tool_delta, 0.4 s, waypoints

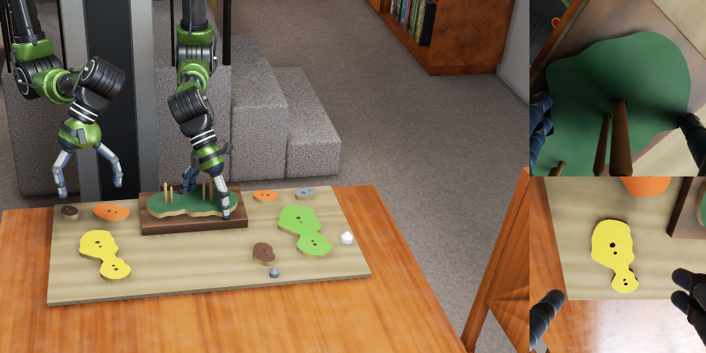R -346 929 1407, 17 94 -29, 93 -6 36, 101, tips 0 -60 145, 12 59 146, -12 59 146. L -99 1036 1521, -2 100 -2, 72 0 -70, 119, tips 0 69 147, 12 -66 148, -12 -68 148. Camera 1096, 2 54 84, 100 -4 0

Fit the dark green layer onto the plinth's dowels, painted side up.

R500500500t500500500i500500500m500500500 L500500503500500500502t500502500i500498500m500498500
